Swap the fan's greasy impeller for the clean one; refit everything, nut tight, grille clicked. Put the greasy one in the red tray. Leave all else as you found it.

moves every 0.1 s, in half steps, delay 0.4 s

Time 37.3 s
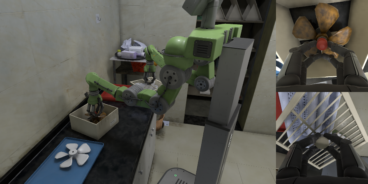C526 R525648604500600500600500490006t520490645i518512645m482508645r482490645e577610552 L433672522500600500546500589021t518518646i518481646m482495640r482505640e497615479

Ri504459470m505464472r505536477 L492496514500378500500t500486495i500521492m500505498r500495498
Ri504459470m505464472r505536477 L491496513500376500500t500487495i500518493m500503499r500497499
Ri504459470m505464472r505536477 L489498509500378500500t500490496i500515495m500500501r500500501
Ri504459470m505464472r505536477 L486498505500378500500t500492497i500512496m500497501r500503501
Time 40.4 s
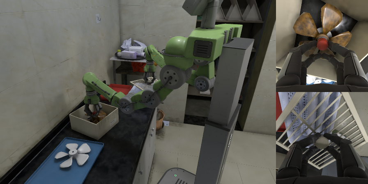C526 R525648604500600500600500490006t520490645i518512645m482508645r482490645e577610552 L428671519500600500599500486026t518522647i518479647m482492642r482507642e491627479

Ri505459470m505464472r505536477 L493498513500622500500i500499500m500489503r500511503
Rt495524487i505459470m505464472r505536477 L495496514502622501500r500507502
Ri505459470m505464472r505536477 L499498514502620501500m500496501
Ri505459470m505464472r505536477 L503500517500620500500
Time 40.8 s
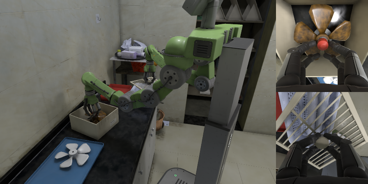C526 R525648604500600500600500490006t520490645i518512645m482508645r482490645e577610552 L426671521500600500572499431036t518527647i518474647m482484644r482516644e489624481

Rt495524486i505459469m505464472r505536477 L507498517500620500500
Ri505459469m505464472r505536477 L511498515500622500500r500501500
Ri505459469m505464472r505536477 L513498512500620500500
Ri505459470m505464472r505536477 L516498509500620500500
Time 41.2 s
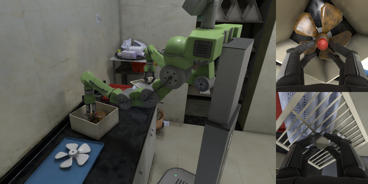C526 R526648604500600500600500490006t520490645i518512645m482508645r482490645e577610552 L424671524500600500495500400036t518527647i518474647m482475646r482525647e488620483

Ri505459470m505464472r505536477 L518498506500620500500
Ri505459470m505464472r505536477 L520498502500622500500
Ri505459470m505464472r505536477 L521498498500622500500
Ri505459469m505464472r505536477 L519498494500620500500
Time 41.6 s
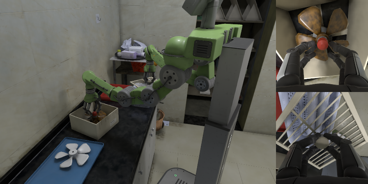C526 R525648604500600500600500490006t520490645i518512645m482508645r482490645e577610552 L426671528500600500421500439036t518527647i518474647m482475647r482526647e490619484

Ri505459469m505464472r505536477 L517500490500620500500
Ri505459469m505464472r505536477 L517498487500620500500
Ri505459470m505464472r505536477 L513498485500622500500
Ri505459470m505464472r505536477 L510498483500620500500
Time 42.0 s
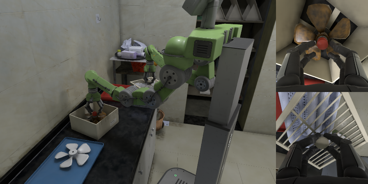C526 R526648604500600500600500490006t520490645i518512645m482508645r482490645e577610552 L430671528500600500402500521036t518527647i518474647m482474647r482526647e493619483

Ri505459469m505464472r505535477 L507498480500622500500
Ri505459469m505464472r505535477 L505498479498622499500
Ri505459469m505464472r505535477 L500500480498620499500
Ri505459469m505464472r505536477 L496500482500614500500
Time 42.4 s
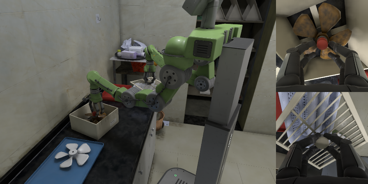C526 R526648604500600500600500490006t520490645i518512645m482508645r482490645e577610552 L433671526499600500452500588036t518527647i518474647m482474647r482526647e496619481

Ri505459469m505464472r505536477 L497500488501578498500
Ri505459469m505464472r505535477
Ri505459469m505464472r505535477 L501496498500506500500
Ri505459469m505464472r505535477
